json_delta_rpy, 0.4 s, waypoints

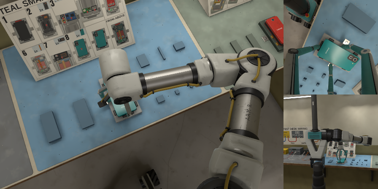R 452 -152 35, 1 0 -100, 100 -2 1, 88, tips 0 -50 199, 44 25 200, -44 26 199. Base. Camera 115 -80 993, 33 -14 -93, -42 -91 -1

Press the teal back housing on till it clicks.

{"arm": {"position": {"x": 31.5, "y": -2.0, "z": 1.6}, "rotation": {"roll": 0.3, "pitch": 0.5, "yaw": 0.1}, "grip": 0.40, "thumb": {"thumb_x": 0.0, "thumb_y": 8.9, "thumb_z": -2.0}, "index": {"index_x": -7.7, "index_y": -4.1, "index_z": -2.7}, "middle": {"middle_x": 8.1, "middle_y": -4.5, "middle_z": -2.7}}, "base": {"forward": 0.1, "left": -0.1, "turn_left": 0.0}}
